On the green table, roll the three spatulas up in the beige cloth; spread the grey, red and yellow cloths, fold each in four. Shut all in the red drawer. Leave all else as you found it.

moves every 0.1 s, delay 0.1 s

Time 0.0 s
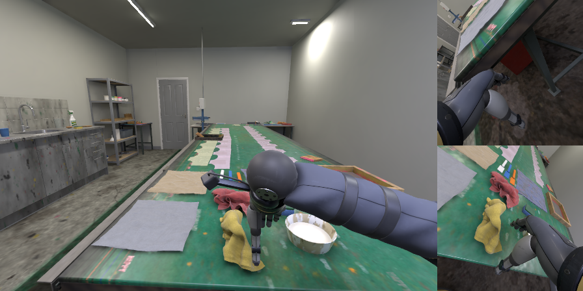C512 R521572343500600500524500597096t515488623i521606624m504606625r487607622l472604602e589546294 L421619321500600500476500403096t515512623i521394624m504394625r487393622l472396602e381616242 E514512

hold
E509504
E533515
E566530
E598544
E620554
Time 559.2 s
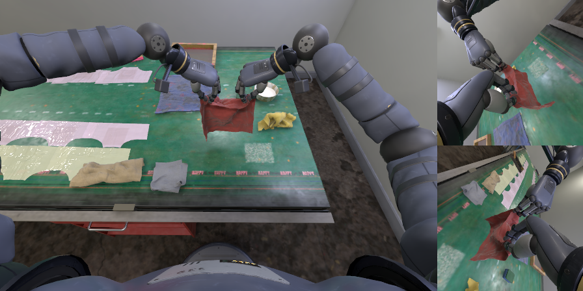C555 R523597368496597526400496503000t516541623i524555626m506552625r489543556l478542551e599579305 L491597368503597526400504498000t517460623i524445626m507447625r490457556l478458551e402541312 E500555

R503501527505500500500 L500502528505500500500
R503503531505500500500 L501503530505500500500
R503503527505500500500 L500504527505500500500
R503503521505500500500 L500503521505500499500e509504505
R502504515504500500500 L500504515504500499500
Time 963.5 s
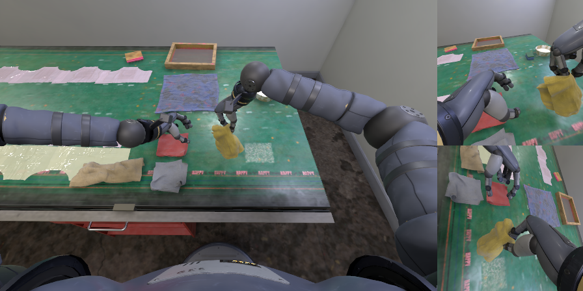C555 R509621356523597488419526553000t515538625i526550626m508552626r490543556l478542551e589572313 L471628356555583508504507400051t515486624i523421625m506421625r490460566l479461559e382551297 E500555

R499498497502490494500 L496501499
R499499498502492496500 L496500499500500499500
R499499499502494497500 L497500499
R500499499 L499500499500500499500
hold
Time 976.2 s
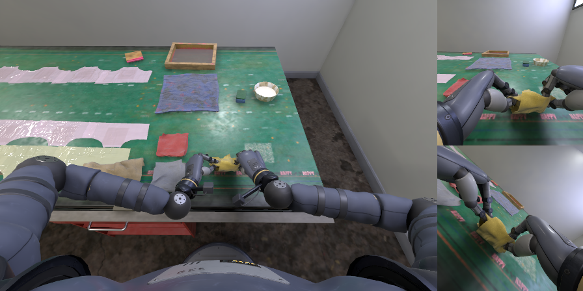C555 R518648333484590541467456583000t515538625i525550626m508552626r490543556l478542551e612602273 L495646334558568544528534410000t515462625i524451625m507453625r490457556l478458551e400595297 E500555

R500509487502500501500 L501509486501498500500
R500509486502500501500 L501509486502499500500
R500509486502500501500 L500510487502499500500e505508496
R500509486 L499510487
R500509487501499501500 L500509487501499500500
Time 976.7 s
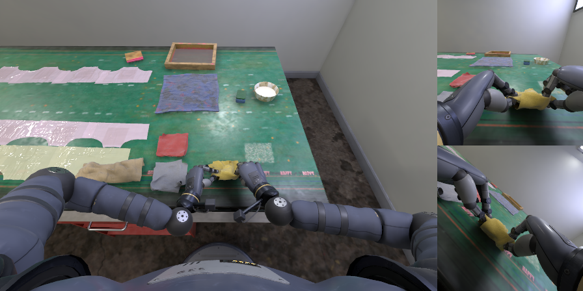C555 R518653326483588545468452582000t515538625i525550626m508552626r490543556l478542551e612605267 L495651326557567548531537412000t515462625i524451625m506453625r490457556l478458551e402601293 E500555

R500507490 L500508489501499500500
R500505492501500500500 L500506492
L500503496
hold
hold
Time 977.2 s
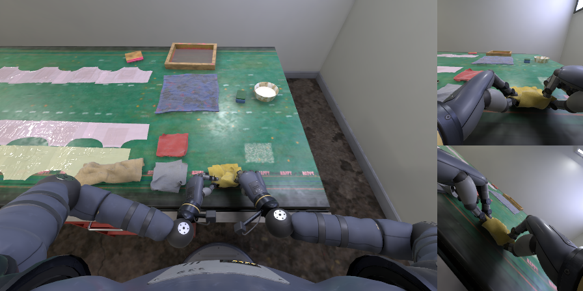C555 R518656321482587546468450581000t515538625i525550626m508552626r490543556l478542551e612607263 L495655321556566549532538413000t515462625i524451625m506453625r490457556l478458551e403605291 E500555

R500500500
hold
Lt501485494i498504498m499503497r500501502l500500501
Lt500500498i500492500m500490499r500501504l500501503
Lt500511500i501485501m500481501r501503507l501503506
Lt499514500i500484500m500482500r500502508l501502507
Li499487500m500487501r500501505
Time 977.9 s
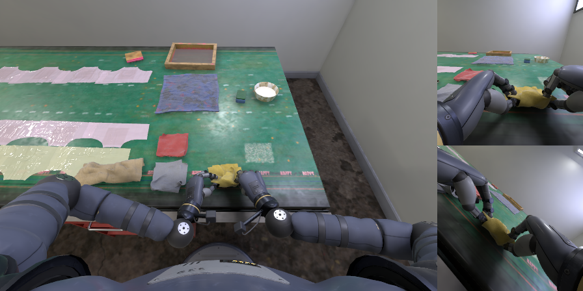C555 R518657321482587546468450581000t515538625i525550626m508552626r490543556l478542551e612607263 L495655321556566549532538413011t515466624i525441626m506440625r490460562l478461556e403605290 E500555

Lt500505500i499494499m500495500r500500502
Lt500501500i500499499r500500501
Lr500500501
Lm500501500
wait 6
L495495498500500501500t500505500i500495500m500495500
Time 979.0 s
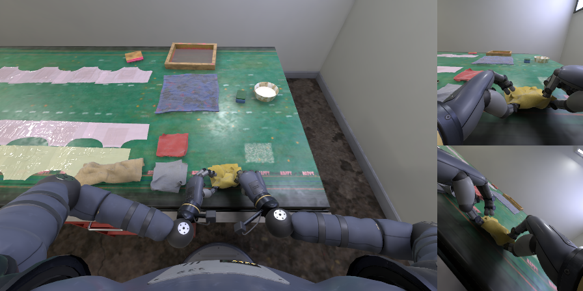C555 R518656321482587546468450581000t515538625i525550626m508552626r490543556l478542551e612607263 L495655321556566549532538413027t515474624i524433625m506433625r490460566l479461559e403605290 E500555

L490490497500500502500
L487486497499501503500e486487502
L486483499497502504500e484482504
L488482503495504505500e482477505
L490483507494506506500e482473506
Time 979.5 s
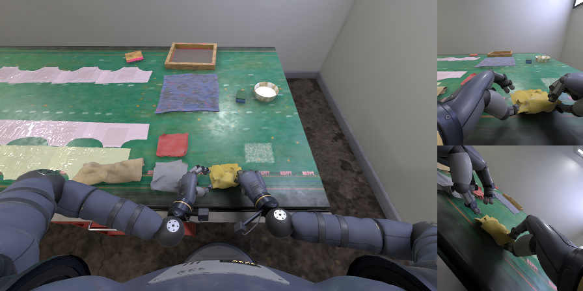C555 R518656321482587546468450581000t515538625i525550626m508552626r490543556l478542551e612607263 L489648320554571546527537411036t515479624i524428625m506428625r490460566l479461559e398599291 E500555

L491484511493508508500e483469508
L491484514492509509500e484465509
L493485516491509509500e487464510
L495487517491509508500e491464510
L498489517491509508500
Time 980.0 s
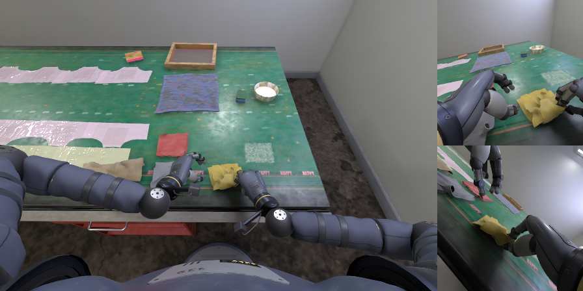C555 R518656321482587546468450581000t515538625i525550626m508552626r490543556l478542551e612607263 L484640326547584526508526404036t515479624i524428625m506428625r490460566l479461559e389581296 E500555

L500491518492508509500
L503492518492507509500
L506494519492507509500
L508495520492507509500e517471520
L510496520493507509500e521470521
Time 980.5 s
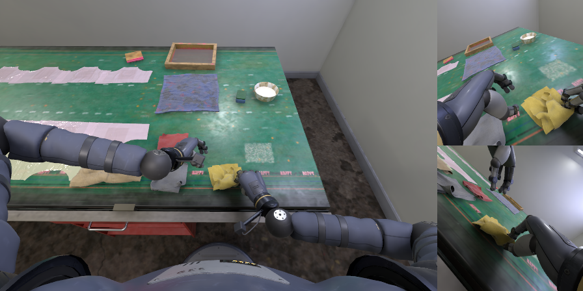C555 R518656321482587546468450581000t515538625i525550626m508552626r490543556l478542551e612607263 L485637336535594506490510401036t515479624i524428625m506428625r490460566l479461559e390565303 E500555

L510497518494505507500
L508498513495503505500
L504499507498502503500
hold
hold
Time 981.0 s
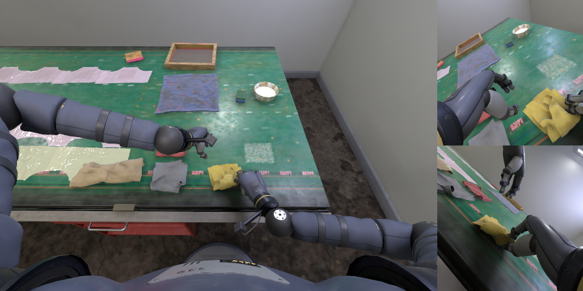C555 R518657321482587546468450581000t515538625i525550626m508552626r490543556l478542551e612607263 L489636343525597496482501402036t515479624i524428625m506428625r490460566l479461559e399554311 E500555

hold
hold
hold
Rt502517493i497496498m498495496r500499502l500499501
Rt500500498i499508501m498507499r500499504l501498505
Rt500487499i499516500m499516499r500496507l500499506
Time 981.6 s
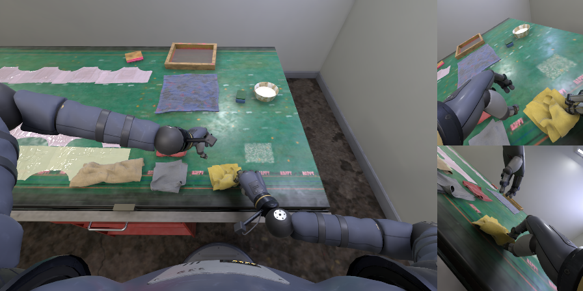C555 R518656321482587546468450581000t515539625i525551626m507553626r490543557l478541551e612607263 L489636343525597496482501402036t515479624i524428625m506428625r490460566l479461559e400554311 E500555

Rt500484500i500517499m499517500r500498507l501498507
Ri499513499m500511500r500499505
Rt500495500r500501503
Rr500500502l500500501
hold
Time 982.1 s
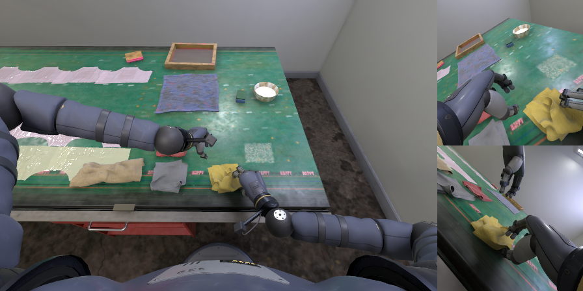C555 R518656321482587546468450581031t515524624i523570625m506570625r490540566l479539559e612607263 L489636343525597496482501402036t515479624i524428625m506428625r490460566l479461559e400554311 E500555

hold
Ri500499500
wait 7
R506499498500500501500
R512498496499500502500
R517497495498501503500e515485495
R519495496497500503500
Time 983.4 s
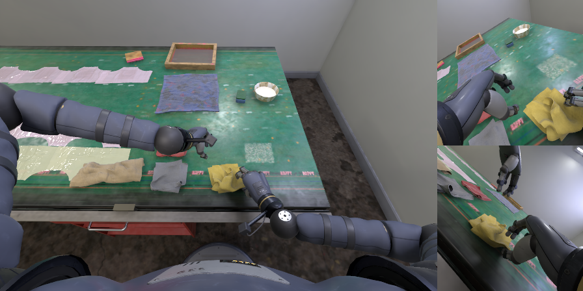C555 R522656320480587545469451581030t515524624i523569625m506570625r490540566l479539560e615605261 L489636343525597496482501402036t515479624i524428625m506428625r490460566l479461559e400554311 E500555

R517492498496498501500
R514489501495496499500
R512486506494492497500
R510484509493487496500
R507486509493485496500
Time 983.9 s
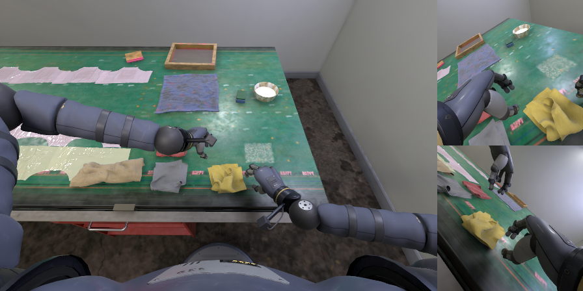C555 R530651320478591535461459582030t515524624i523569625m506570625r490540566l479539560e624593261 L489636343525597496482501402036t515479624i524428625m506428625r490460566l479461559e400555311 E500555

R504491509493485496500
R502495509494485496500
R501498509495486496500
R499499508496487496500
R498499507497486496500
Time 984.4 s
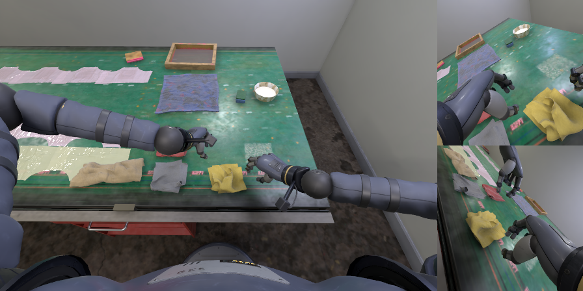C555 R531647325478596517434472570030t515524624i523569625m506570625r490540566l479539560e627577272 L489636343525597496482501402036t515479624i524428625m506428625r490460566l479461559e400555311 E500555

R499500507497486496500
R499500508498486495500
R497500508499485495500
R497499507499486496500
R498499506500489497500
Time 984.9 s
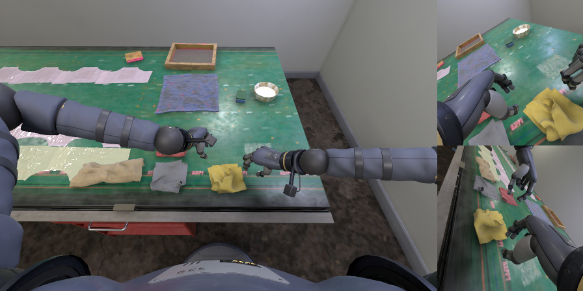C555 R530647328482598509417480551030t515524624i523569625m506570625r490540566l479539560e624565284 L489636343525597496482501402036t515479624i524428625m506428625r490460566l479461559e399555311 E500555

R499500505500491498500
R499500502500495498500
hold
hold
hold
R500500500
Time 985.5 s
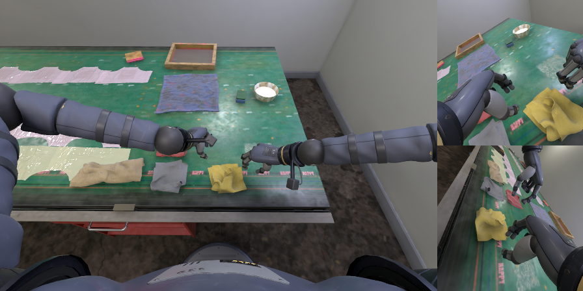C555 R530647330484598508411483542030t515524624i523569625m506570625r490540566l479539560e618556293 L489636343525597496482501402036t515479624i524428625m506428625r490460566l479461559e400555311 E500555

L499499500
R499502501499497497500 L496498500
R498504501497494494500 L493496500499500500500
R496506501496493490500 L489494501499501500500
R495507502496492488500 L486493501
R496506503497493490500e464477525 L487494500500501500500
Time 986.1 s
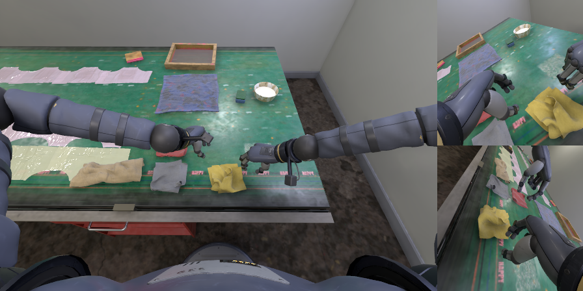C555 R529649330492600503407492536030t515524624i523569625m506570625r490540566l479539560e610548302 L486634343525597496482500402036t515479624i524428625m506428625r490460566l479461559e397553309 E500555

R497505502497495493500e478490514 L489495499499502500500
R498506499498496495500e487501508 L490495499
R496507499499497497500e493506505 L489494500500501500500e489491492
R495508500499498498500e497511503 L486494500500502500500e490490491
R493508501 L485494500500503500500
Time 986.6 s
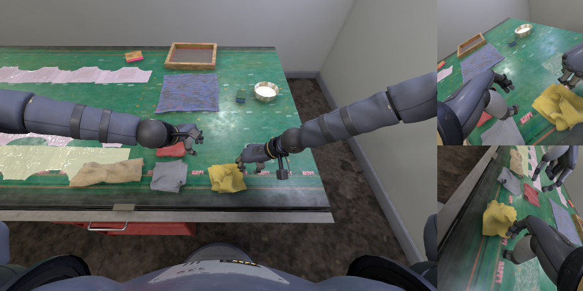C555 R528652330505600499404506527030t515524624i523569625m506570625r490540566l479539560e598542310 L479631343525597494479499402036t515479624i524428625m506428625r490460566l479461559e391548305 E500555

R491508501 L484495500500503500500
R490506501 L485495500500503500500
R490504500e504518499 L486495500500503500500e487499487
R488501501e506520497 L485496500500503500500e485503485
R486501502e503519498 L485496500500503500500
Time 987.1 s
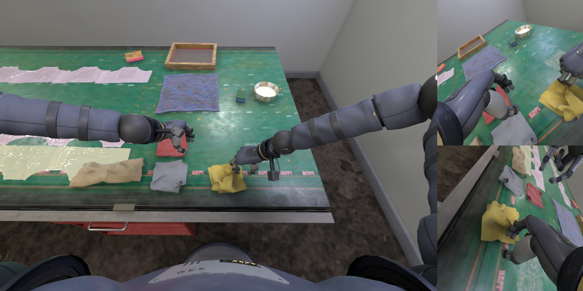C555 R523656331506600498404507526030t515524624i523569625m506570625r490540566l479539560e598552310 L470628343525597493473500404036t515479624i524428625m506428625r490460566l479461559e382546297 E500555

R484500503e499517500 L485496500500502500500e487499486
R484500503e497516501 L485497500500502500500e488505486
R483500502e495515501 L487497500e489504486
R483500502 L489497500500502500500e491500489
R483500503 L490496500e494500491
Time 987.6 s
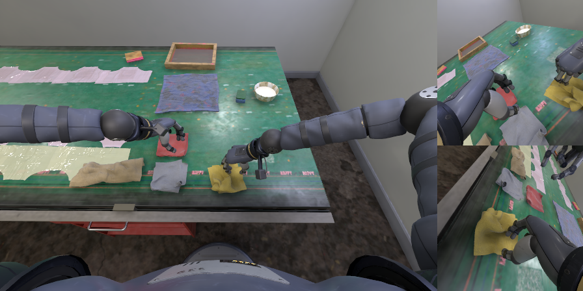C555 R514656332506600498404507526030t515524624i523569625m506570625r490540566l479539560e597559311 L463626343525597492470500405036t515479624i524428625m506428625r490460566l479461559e377546291 E500555

R483500503 L491496500500502500500e494501491
R482500502 L492496500e496499493
R482500502 L493496500500501500500e496496494
R484500502 L494496500500501500500e496498494
R486499501 L495497500500501500500e497501495
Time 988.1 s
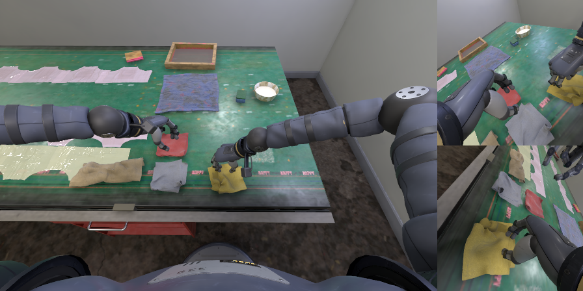C555 R504656334506600498404507526030t515524624i523569625m506570625r490540566l479539560e588563315 L458623343525597491467500406036t515479624i524428625m506428625r490460566l479461559e374546285 E500555

R489498501 L496498499e497504495
R491494501 L496499499e498504496
R493489500 L497500500e498502497
R495484500 L498500500e500501499
R497482501 L498500500e500501499
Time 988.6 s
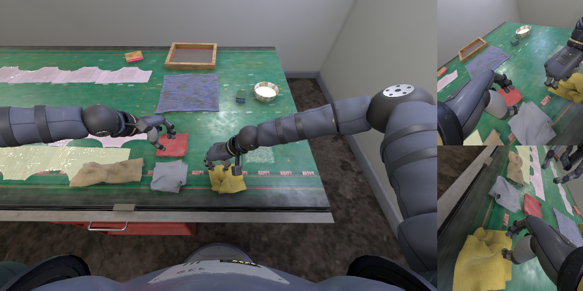C555 R498653334506600498404507526030t515524624i523569625m506570625r490540566l479539560e586561316 L455623343524597491466500406036t515479624i524428625m506428625r490460566l479461559e372547283 E500555

R500484501 L498500500
R502485500500501500500 L498500500
R503486500
R505486501501501501500 L499499500
R508488501501502502500 L498499500
